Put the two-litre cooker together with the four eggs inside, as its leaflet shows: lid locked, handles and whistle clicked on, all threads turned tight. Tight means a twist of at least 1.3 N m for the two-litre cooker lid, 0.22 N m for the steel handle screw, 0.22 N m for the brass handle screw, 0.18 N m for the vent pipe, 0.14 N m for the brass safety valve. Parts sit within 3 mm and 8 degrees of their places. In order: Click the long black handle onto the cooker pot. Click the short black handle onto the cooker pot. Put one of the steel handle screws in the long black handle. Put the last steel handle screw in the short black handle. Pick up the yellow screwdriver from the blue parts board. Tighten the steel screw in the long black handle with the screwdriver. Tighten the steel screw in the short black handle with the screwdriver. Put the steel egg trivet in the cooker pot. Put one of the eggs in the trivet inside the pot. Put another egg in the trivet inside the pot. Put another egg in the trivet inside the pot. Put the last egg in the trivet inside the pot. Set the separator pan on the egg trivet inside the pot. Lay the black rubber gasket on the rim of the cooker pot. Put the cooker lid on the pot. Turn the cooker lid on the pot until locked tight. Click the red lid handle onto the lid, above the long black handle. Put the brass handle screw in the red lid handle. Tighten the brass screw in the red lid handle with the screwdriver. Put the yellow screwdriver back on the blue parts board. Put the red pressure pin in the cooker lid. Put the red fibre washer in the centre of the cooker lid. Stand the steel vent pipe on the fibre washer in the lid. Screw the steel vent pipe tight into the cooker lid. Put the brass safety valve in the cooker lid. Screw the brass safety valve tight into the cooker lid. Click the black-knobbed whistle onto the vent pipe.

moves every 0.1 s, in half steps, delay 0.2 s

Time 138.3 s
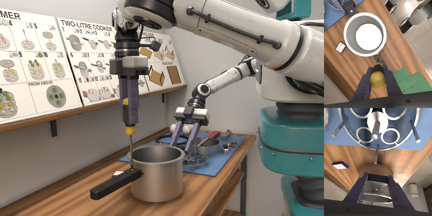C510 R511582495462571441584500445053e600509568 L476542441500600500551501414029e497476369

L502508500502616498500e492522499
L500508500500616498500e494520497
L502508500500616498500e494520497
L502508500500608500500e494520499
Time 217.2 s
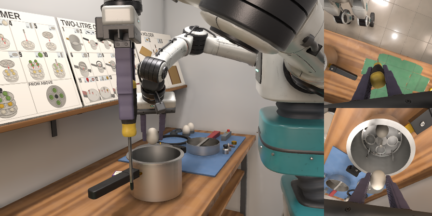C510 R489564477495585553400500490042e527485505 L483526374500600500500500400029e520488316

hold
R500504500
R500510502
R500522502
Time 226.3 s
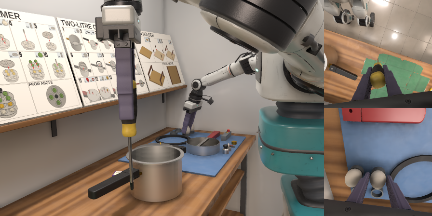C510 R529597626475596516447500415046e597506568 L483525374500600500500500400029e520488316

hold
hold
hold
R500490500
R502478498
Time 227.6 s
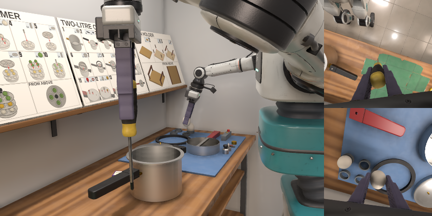C510 R527581609471595506481501402042e610504567 L483525374500600500500500400029e520488316

R475480364498412500500
R477480366498412500500
R477480366498412498500e466486505 Le500502500
R480480368498412498500e452480503
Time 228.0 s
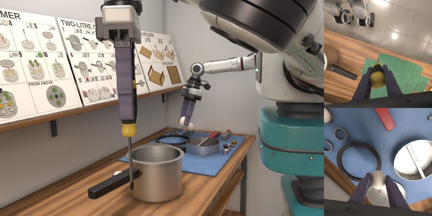C510 R522577581473596488544501410042e612504567 L483525374500600500500500400029e520488316

R480478370498412500500
R482480369498412500500
R480480372498412498500
R480480373500412498500
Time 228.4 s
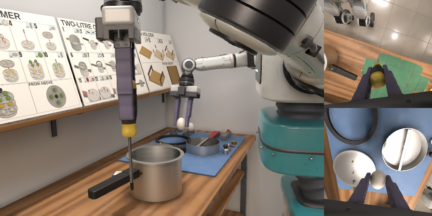C510 R517572552487596474590501457042e603501568 L483526374500600500500500400029e520488316

R483480375500414500500e403472481
R483480377498414500500e397472472
R481478377498414500500e392472460
R481480377498414500500e388478449
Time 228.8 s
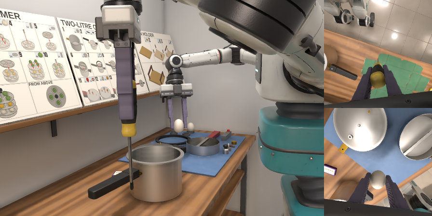C510 R514568525507596472597500522042e583496566 L483525374500600500500500400029e520488316

R479480380498414500500e386484435
R480484382500414500500e388484421
R478488382500412500500e392486406
R478494382498414500500e401494397
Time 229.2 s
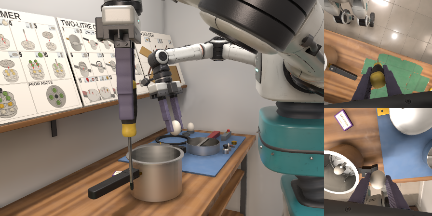C510 R509564498523596482563499578042e559491554 L483526374500600500500500400029e520488316

R481502394498424500500
R482506414498436502500
R488510441498458502500
R493510467498476500500
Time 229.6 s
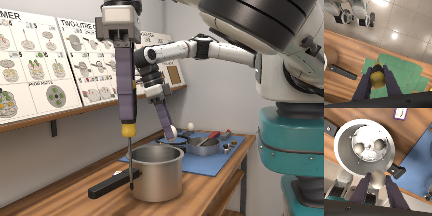C510 R505563474530595499507499600042e537490532 L483526374500600500500500400029e520488316

R496506486
R497502496500498502500
hold
hold
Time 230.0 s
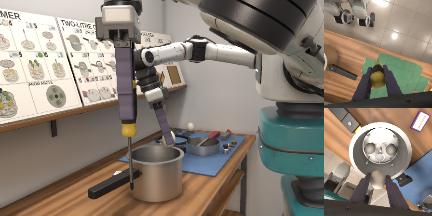C510 R503565468529596503490500600042e531492523 L483526374500600500500500400029e520488316

R500504502
R498508502
R498514502
R498520500500500498500e497506496
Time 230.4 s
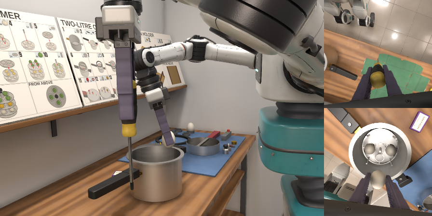C510 R503565468529596503490500600042e531492523 L483526374500600500500500400029e520488316

R498528500e497508496
R498532500
R500538500
R500542500
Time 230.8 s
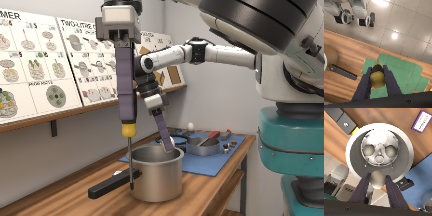C510 R503570468530595503490500600042e531493523 L483526374500600500500500400029e520488316

R500546500
R500552500
R500556500e497522496
R500556500
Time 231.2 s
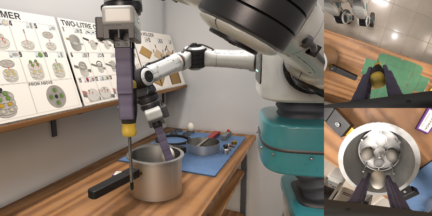C510 R503580468530595503490500600042e530498522 L483525374500600500500500400029e520488316

R500552500
R500548500
R500538500
R500526500
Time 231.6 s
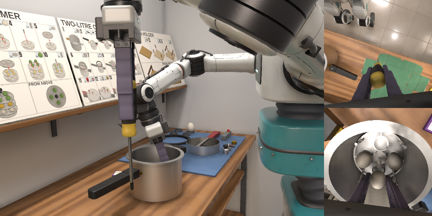C510 R503592468530595503490500600042e529504521 L483525374500600500500500400029e520488316

R500514500
R500508500
hold
hold
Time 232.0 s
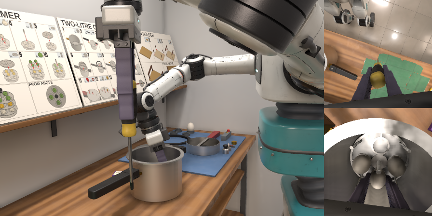C510 R503597468530595503490500600042e529508520 L483525374500600500500500400029e520488316

R500500500
hold
hold
hold
R500500500500500500509
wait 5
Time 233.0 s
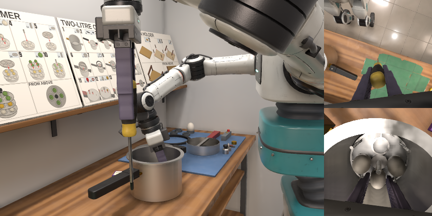C510 R503597468530595503490500600051e529508520 L483525374500600500500500400029e520488316

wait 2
R500492500
R502482500
R500464500
R500448500
R500436500
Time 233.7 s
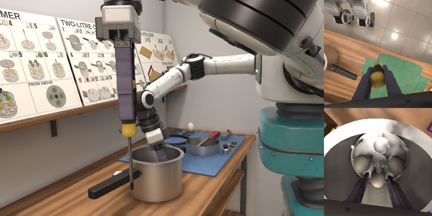C510 R503595468530595503490500600051e529507521 L483525374500600500500500400029e520488316

R500428500500502500500e505458507
R501426504500504500500e507456509
R504426512500508498500e512460516
R510438531500522498500
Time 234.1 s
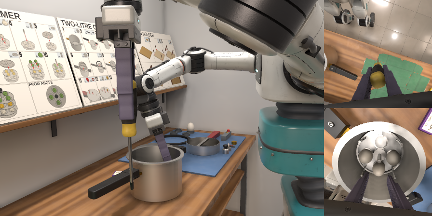C510 R503582468529596503491500600051e530500522 L483525374500600500500500400029e520488316

R515450552500540500500
R519470582500562498500
R524488604500578498500e583492604
R526500616500584498500e599496603
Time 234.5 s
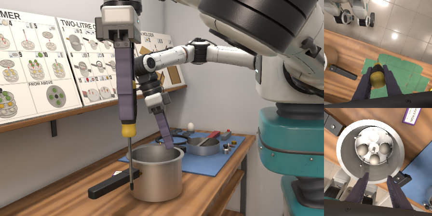C510 R504568474529596498508500600051e535493531 L483526374500600500500500400029e520488316

R528504615500586498504e610502594
R526508617500586498500e616508581
R524510618500586498500
R523512620500586498500
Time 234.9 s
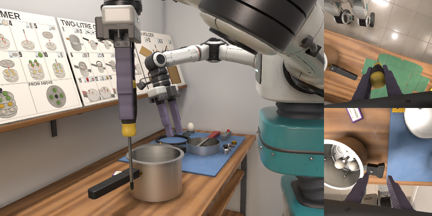C510 R510567498522595480565500576051e557492553 L483525374500600500500500400029e520488316

R523516620500586498500
R523516622502586498500
R523514622502586500500
R521514624502586500500
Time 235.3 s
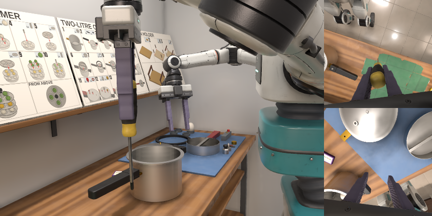C510 R515569524506595469598500520055e583497565 L483525374500600500500500400029e520488316

R522514626500586500500
R522516626500586500500
R524516628500588500500
R524514630502588500500
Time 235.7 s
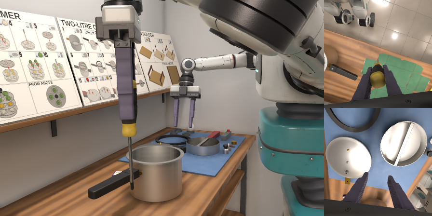C510 R520572551486595472590500456055e604503568 L483525374500600500500500400029e520488316

R524514630502586500500
R526514630502586500500
R526514630500586500500
R528514631502586500500
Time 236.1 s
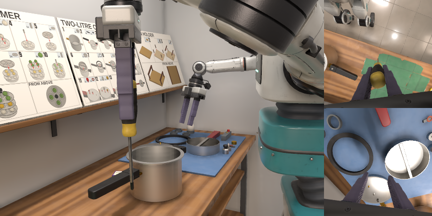C510 R525576580472595486543500410055e616506566 L483525374500600500500500400029e520488316

R530514631502588500500
R530514631502588502500
R530514627502586502500
R528516613502576500500e452490507 Le500500502
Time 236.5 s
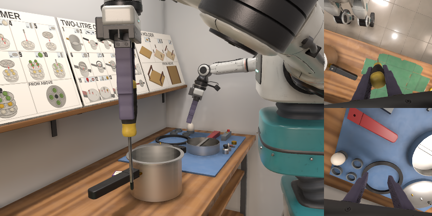C510 R532579608469595506479499402055e617506566 L483525374500600500500500400029e520488316

R523518596502564500500
R514512569504544499500
R509514537504526497500
R500506516502512500500
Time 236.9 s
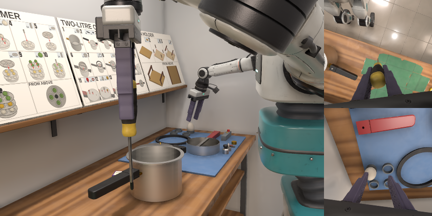C510 R538582633477595522429499430055e607504568 L483525374500600500500500400029e520488316

hold
hold
hold
R498508500
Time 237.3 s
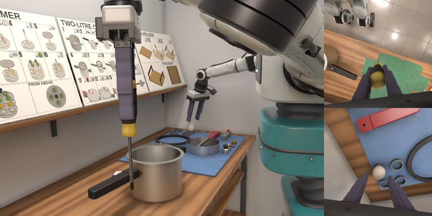C510 R539584638480595526420500439055e603504568 L483525374500600500500500400029e520488316

R496516503
R495528505500498500500
R493536505
R491538505
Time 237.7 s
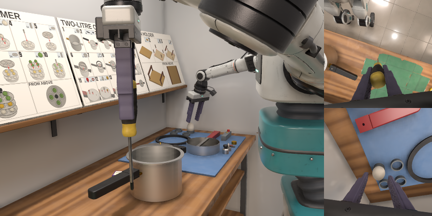C510 R539586639480595526421500439055e602505568 L483525374500600500500500400029e520488316

R493534507
R493528507
R495520507
R497514505
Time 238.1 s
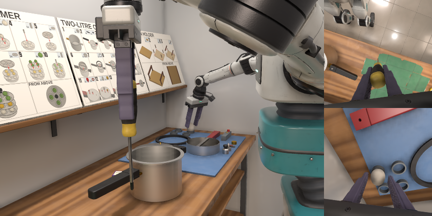C510 R537593640480595525421500438055e597507568 L483525374500600500500500400029e520488316

R498510502
hold
hold
R500500500500500500497
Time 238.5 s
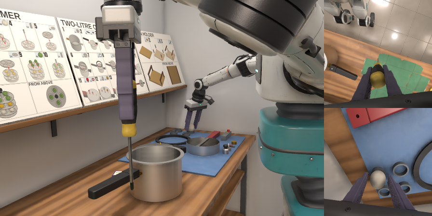C510 R536597641480595525421500438055e593509568 L483525374500600500500500400029e520488316

hold
hold
hold
R500500500500500500497
hold
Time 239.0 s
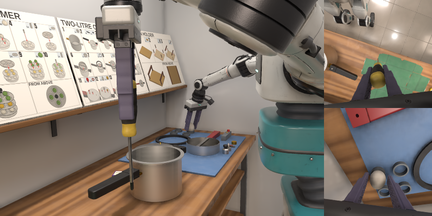C510 R536597641480595526421500438052e593509568 L483525374500600500500500400029e520488316

R500500500500500500497
hold
R500500500500500500497
hold
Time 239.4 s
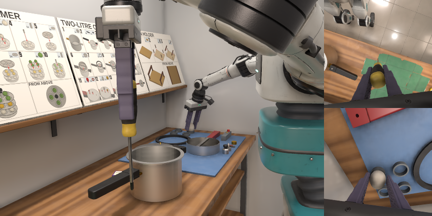C510 R536597641480595526421500438046e593509567 L483525374500600500500500400029e520488316

R500500500500500500497
hold
hold
hold
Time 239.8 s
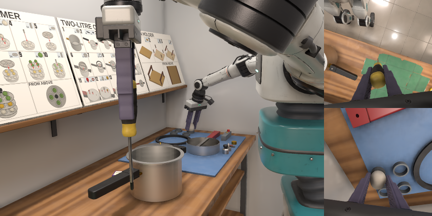C510 R536597641480595526421500438042e593509567 L483525374500600500500500400029e520488316

R500490500
R502478498
R503460494
R502448486500498500500
R497446464500494500500
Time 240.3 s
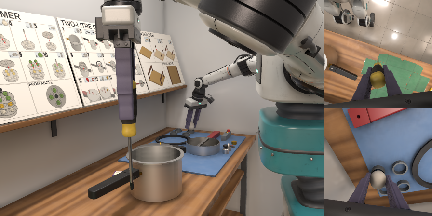C510 R537594641480595526421500439042e595508568 L483526374500600500500500400029e520488316

R490452441500492500500
R478464414500488500500
R467476395500484500500
R462482384498480500500
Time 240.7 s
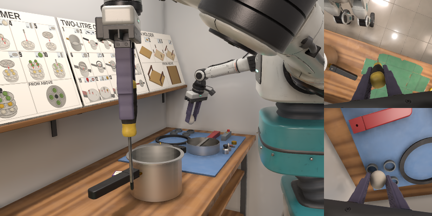C510 R535583631479594525424501435042e605505568 L483525374500600500500500400029e520488316

R461482380498480500500
R461482380498480500500
R461484378498480500500
R461484378498480500500
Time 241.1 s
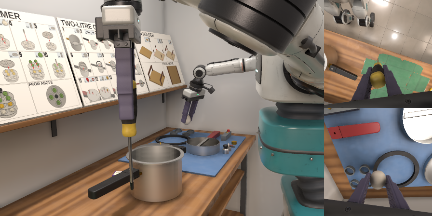C510 R527578606475594523434501425042e614505567 L483525374500600500500500400029e520488316

R461484378498478500500
R461484378498478498500e472486504 Le500500502
R461484378498480498500
R461480380498480500500
